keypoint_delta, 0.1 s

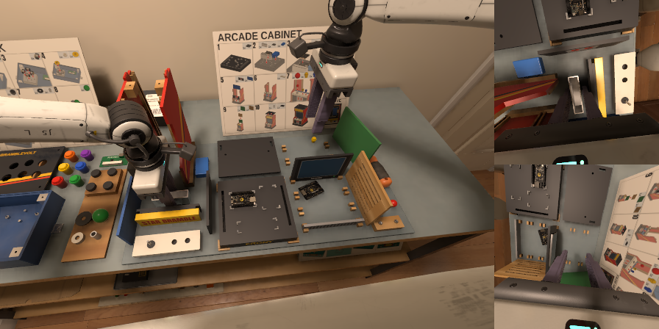R 171 394 425, 0 100 0, -11 0 99, 46. L -194 516 268, 0 100 0, 10 0 -99, 29. Base. Head -8 54. Camera 547, 0 81 59, 100 0 0

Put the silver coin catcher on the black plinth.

R500500500 L500499500497500529503500472 B500500500
